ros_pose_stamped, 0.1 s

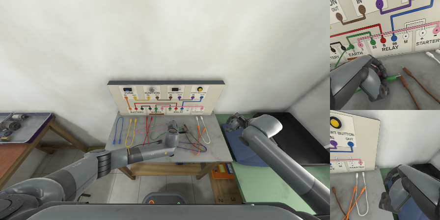R 472 -352 166, 13 35 -93, 81 -57 -10, 10, tips 17 28 108, 26 65 109, 6 44 75, -13 40 66. L 556 -83 1, 26 -36 -90, -93 -36 -12, 0, tips 17 -36 107, 25 -55 109, 6 -44 71, -13 -40 63. Base. Head 0 49. Camera 127 0 698, 66 0 -75, 0 -100 0
right_pose: {position: {x: 0.4721, y: -0.3516, z: 0.1657}, orientation: {x: -0.876, y: -0.443, z: -0.140, w: 0.130}}
right_gripper: {position: 0.0102}
right_thumb: {thumb_x: 0.0173, thumb_y: 0.0278, thumb_z: 0.1077}
right_index: {index_x: 0.0256, index_y: 0.0652, index_z: 0.1087}
right_middle: {middle_x: 0.0056, middle_y: 0.0438, middle_z: 0.0751}
right_ring: {ring_x: -0.0131, ring_y: 0.0400, ring_z: 0.0665}
left_pose: {position: {x: 0.5565, y: -0.0834, z: 0.0009}, orientation: {x: 0.796, y: -0.562, z: 0.212, w: 0.073}}
left_gripper: {position: 0.0000}
left_thumb: {thumb_x: 0.0174, thumb_y: -0.0360, thumb_z: 0.1067}
left_index: {index_x: 0.0247, index_y: -0.0555, index_z: 0.1089}
left_middle: {middle_x: 0.0056, middle_y: -0.0439, middle_z: 0.0713}
left_ring: {ring_x: -0.0132, ring_y: -0.0402, ring_z: 0.0631}
base: {forward: 0.0000, left: 0.0000, turn_left: 0.000}
head: {pan: 0.002, tilt: 0.850}

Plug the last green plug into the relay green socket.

right_pose: {position: {x: 0.4725, y: -0.3513, z: 0.1651}, orientation: {x: -0.876, y: -0.443, z: -0.140, w: 0.130}}
right_gripper: {position: 0.0100}
right_thumb: {thumb_x: 0.0173, thumb_y: 0.0276, thumb_z: 0.1078}
right_index: {index_x: 0.0255, index_y: 0.0651, index_z: 0.1085}
right_middle: {middle_x: 0.0056, middle_y: 0.0438, middle_z: 0.0752}
right_ring: {ring_x: -0.0133, ring_y: 0.0403, ring_z: 0.0659}
left_pose: {position: {x: 0.5572, y: -0.0823, z: -0.0010}, orientation: {x: 0.797, y: -0.561, z: 0.212, w: 0.072}}
left_thumb: {thumb_x: 0.0187, thumb_y: -0.0428, thumb_z: 0.1038}
left_index: {index_x: 0.0242, index_y: -0.0469, index_z: 0.1040}
left_middle: {middle_x: 0.0056, middle_y: -0.0439, middle_z: 0.0683}
left_ring: {ring_x: -0.0132, ring_y: -0.0402, ring_z: 0.0601}
base: {forward: 0.0003, left: 0.0000, turn_left: 0.000}
head: {pan: 0.004, tilt: 0.851}
